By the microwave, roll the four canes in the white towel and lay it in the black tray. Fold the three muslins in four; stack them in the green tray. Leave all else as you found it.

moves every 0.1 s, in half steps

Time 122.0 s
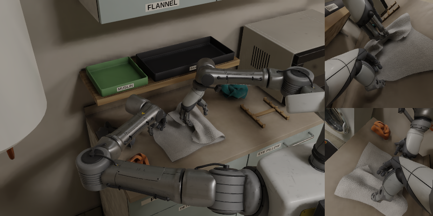C537 R538726531532594514414535464065t512511634i525591635m506593635r488591631e626667508 L492738524490599512432502427035t514475634i525423635m506424635r489423631e451684419

R490486465496506511500t500504500m500500499r500496500e513498504 L497500537514506509500t500502500i500498500m500497500r500498500
R486494464496506511500t500499500m500499500r500499500 L497500537515504507500t500502500m500498500
R484498465494508511500t500502500i500498500m500497500r500498500 L497498535513504506500t500503500i500498500m500498500r500498500
R482504463494508511500t500503499m500498500 L498498531511506506500
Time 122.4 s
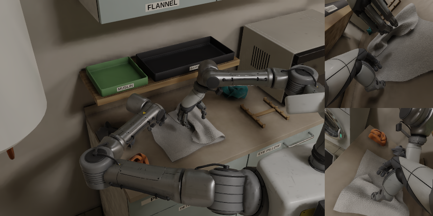C537 R535724524525596510410527467061t512512634i525589635m506591635r489588631e629667509 L491738533486597521429505430040t514477634i525421635m506421635r488421631e453687423

R479506462496508511500t500500499i500499500 L499498529511506506500t500502500i500498500m500498500r500498500
R475508460496508511500t500502500i500499500m500498500r500499500 L498498525511504506500
R473508460496510513500t500504500i500497500r500499500 L498498518509502505500t500502500i500498500m500498500r500498500
R472510457496510513500t500501500i500499500m500500501 L500498513
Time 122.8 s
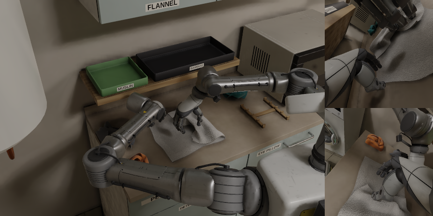C537 R528726515517598505405517473056t513515634i525587635m506587635r489587631e630671509 L489738540483594529426507433044t514479634i525419635m506419635r488418631e454689425

R474510458498510514500t500502500i500498500m500498500r500498500 L502498507
R473512460498510512500t500503500i500498500 L504496501502500501500
R474514462498510512500t500500501i500499500m500499500r500499500 L503498499
R474514462496508511500t500501500i500499500m500499500r500499500
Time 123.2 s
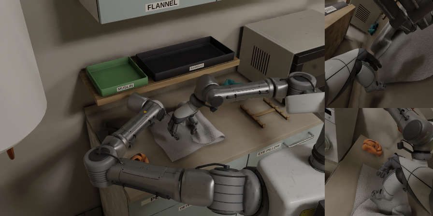C537 R522729507509600502402509480051t513518634i525584635m506586635r489586631e629675509 L489738541482594530426508433046t514480634i525418635m506418635r488418631e454689426

R476514465496508511500t500506500i500496500m500498500r500498500 L503500499
R477516467499508510500t500501500i500499500
R480516471499508508500t500504500i500498500r500498500 L503500499
R485516476499506508500t500498500i500501500m500498500 L503500499
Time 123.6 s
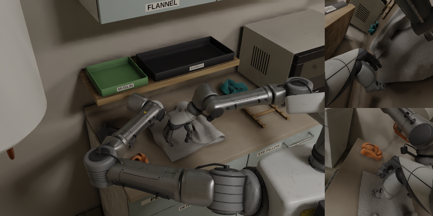C537 R516733500502600500401502485047t514520634i525582635m506584635r489584631e628680508 L489739541482594530426508433046t514480634i525418635m506418635r488418631e454690426

R489516482500504506500t500499500i500499500m500498500r500499500e495514496 L503502497
R492514487501502504500t500499500r500499500e495510496
R497514491 L503502499
R500516494499502502500 L503504499
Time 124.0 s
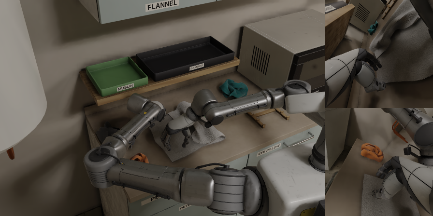C537 R514736497499600500401499487046t513520634i525582635m506582635r489583631e627682508 L490739541482594530426508433046t514480634i525418635m506418635r488418631e454690426

R503518499 L502506501
R503520499 L502510501502500501500
R503520499 L503512499
R503518499 L503512499
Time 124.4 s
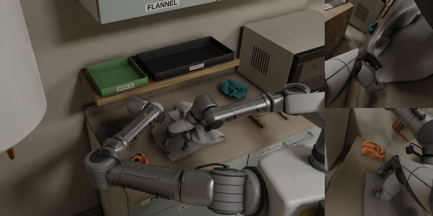C537 R513741497498600500401498488046t513520634i525582635m506582635r489582631e627685507 L490742541482593531426508433046t514480634i525418635m506418635r488418631e455691426

R503516499 L503510499501500503500
R503512499 L504508499
R503506499 L504506499
R503504499
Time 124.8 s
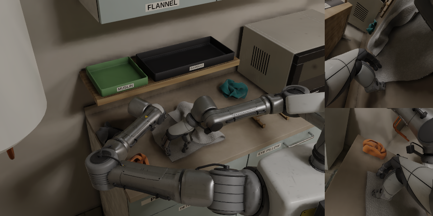C537 R514743497498600500401498488046t514520634i525582635m506582635r489582631e627687507 L490743541481593532426508433046t513481634i525419635m506418635r488418631e455692426

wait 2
Rt500502500i500498500m500497500r500497500 Lt500498500i500501500m500502500r500502500
Rt500508499i500495500m500498500r500494500 Lt500492499i500503500r500505500
R504502499t501519496i499490498m500495499 L502506501t501482497i500508499m500505499
Rt502527493i499486497m500493498r500496500 Lt502474494i499513498m500507498r500504500
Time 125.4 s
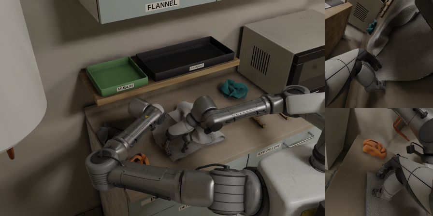C537 R514743497499600500401499488037t515526633i525577635m506579635r489577631e627687507 L490743541482593532426508433037t515474633i524420635m506420635r488422631e455693426

Rt502526493i499486497m500491498r500496500 Lt502472491i499518496m500509497r500503500
R503500499t500515496r500495500 L503504499t501483494i499515497m500508498r500505500
R505500497t499503500m500496500r500494500 L503504499t499494499i500509499m500505500r500506500
R509498499t498497502i500498500m500498501r500495500 L504502499t497503503i500504500r500506500
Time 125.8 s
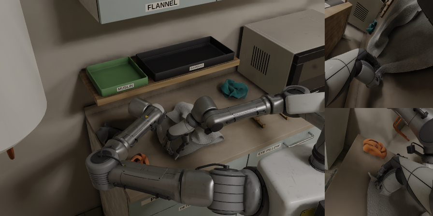C537 R514743497498600500401498488006t518546628i524566633m506571633r489573631e628688507 L490743542482593532426508433004t519451627i523433632m506429633r488426631e455693426

R511498499t498495503i500499501r500495500 L506504502t497504503i500503500m500502501r500505500
R510500501t498493503i500501501 L508504502t498506503i501501501r500504500
R508500501t499499501i500498500m500498500r500497500 L508504502t498503502i501501501m500502501r500504500
R509500499t499499500i500498500r500497500 L507504504t498503502i501499502
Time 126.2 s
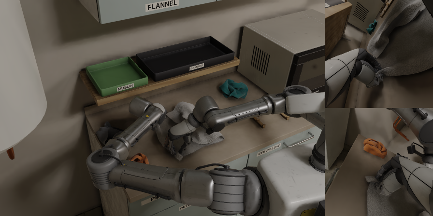C537 R515743497498600500401498488011t517541631i524566634m506570634r489567631e629688508 L491743543482593532426508433007t518457631i524437633m506431634r489433632e456693427

R511500499t499505499i500496499m500497500 L509506505t499496499i500501500m500503500r500503500
R513500500t500511496i499493498m500495499 L510506503t500492498i500502500m500504499
R510500501t501518493i499489496m500493498r500499500 L510506503t501485494i500505498m500506498r500503500
R510500501t502524488i498485494m500491497r500499500 L509506505t501483493i500507498m500506498
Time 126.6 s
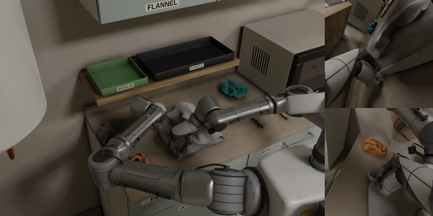C537 R517743498498600500401498488003t518545631i524564634m506565633r489565631e631688508 L492743544481593532426508433004t518457632i524439633m506435634r489436632e456694429

R511500499t502525487i498482493m500492497r500498500 L509506505t502476488i499512496m500508497
R511500499t502526487r500498500 L510506503t503472486i498514495m499509497r500501500
R509500499t503526486i498481492m499492497r500498500 L508506502t503471485i498514494r500501500
R506500500t503527486i498480492r500498500 L506506502t503470485i498515494m499509497r500502500
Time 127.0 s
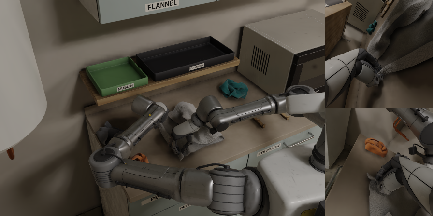C537 R519743498498600500401498488001t518546631i524564634m507563633r489563632e632688508 L493743544481593532426508433002t518456631i524440633m506437634r489438632e457694430

R506500500t503527485i498479492m499491497r500497500 L506506502t503469484i498516494m500509496r500502500
Rt503528485m500491497 Lt503469484m500510496r500502500
Rt503528485m500490497r500498500 Lt503469485r500502500
Rt503529485r500498500 Lt504469484i498516493m500510496
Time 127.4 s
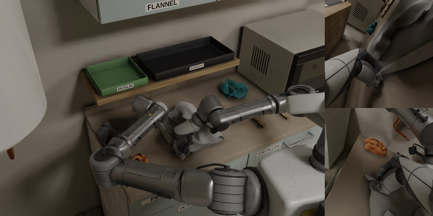C537 R519743498498600500401498488000t518546631i527563635m506563634r489560632e633688509 L494743545481593532426508433001t518456632i523440633m506438634r489440632e457694430

Rt503529484i495479491m500490496 L502508501t504468483i498517492m500510495r500502500
Rt503529484m500489496 Lt504467483i498518492m500511495
R503502497t503530484r500499500 Lt504467483m499511495
Rt503530484 Lt504467483
R503502497t503530484i493479491r500499500 Lt504467483
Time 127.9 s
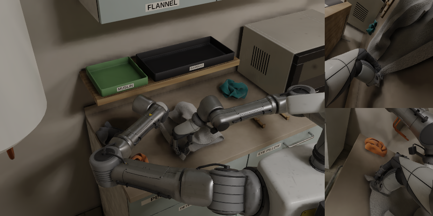C537 R519743498498600500401498489000t518547631i528563635m507563635r489558632e633688509 L494743545481593532426508433001t518456632i522440634m506438635r489442632e457694430

Rt503530484i493478491m499488495r500499500 Lt504467483i499519492
R503498497t503530483i495477490 L504502501t504467483r500501500
R504490499t503530484r500499500 L506496502t504467483
R506478500t502523487i503478490 L508484501t504467482m500512495
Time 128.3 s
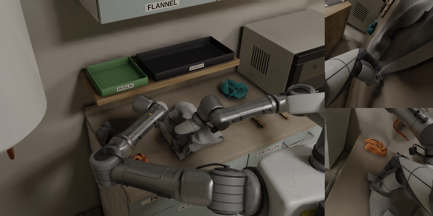C537 R520742498498600500401498488000t520554629i517562635m505555632r489557632e633687509 L494743545481593531426508433001t518455633i523439634m506438635r489442632e457694430

R508468501t502522487 L511472497t504467482i498520491
R508462501t502522487 L512464495t504468483r500501500
R508462501t502522487r500499500 L512462495t503475488i499516494m499509496
R506468500t497487506i506501500m501507504 L509468497t501483493i500512496m499507497
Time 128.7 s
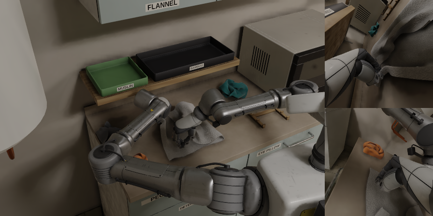C537 R521735499498600500401498488000t520555629i519562635m505553631r489556632e635683510 L496736545481593531426508433000t518456633i524439635m507439635r489443632e457691431

R506478500t498490506i506497500m501503504r500496500 L509476499t501486495i500510497m499506498
R504488499t498492505i505496500m501502504r500499500 Lt501485495r500501500
R503494499i502495500m500498501 L504494499t501485495
Ri500495500 Lt501484494
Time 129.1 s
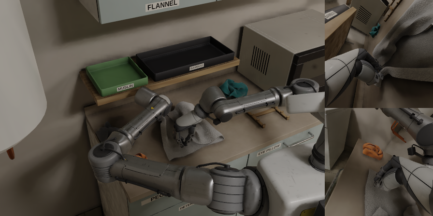C537 R521733499498600500401498488000t518545635i525559636m506556635r489555631e635681510 L497734545481593531426508433001t517456633i524439635m506438636r489444632e457690431

Rt501506498i499497499m500498499r500501500 Lt501484494
Rt502522491i498489495m500494497 Lt501484494m500507497
Rt505535482i496482491m499489495 Lt501484494
Rt503528487i497485493m499492496 Lt501484494
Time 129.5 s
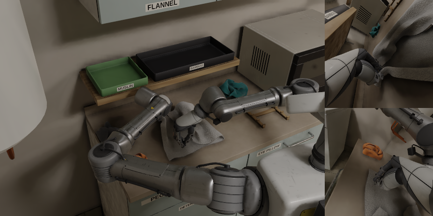C537 R521733499498600500401498488000t519554632i530556635m505551633r489555631e635681510 L497734545481593531426508433001t518456633i524439635m506438636r489444632e457690431

Rt503516493i496491496m500496498 Lt501484494
Rt501505497i494495498 Lt501484494
Rt499494501i498502501m501506503r500502500 Lt501484494i499511496
Rt496479505i502520504m501524507r500511503 Lt501484494
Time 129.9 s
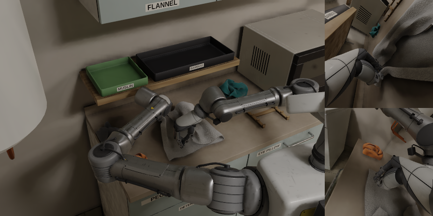C537 R521733499498600500401498488000t520555631i527563637m506550633r489556632e635681510 L497734545481593531426508433001t518456634i525439635m506438636r489444632e457690431

Rt492455506i502540502m501546507r500527505 Lt501484494
Rt490439502i500540499m501555502r500548501 Lt501484494r500501500
Rt492453498i498527497m500537498r500546497 Lt501484494
Rt496472496i496516496r500531495 Lt501484494
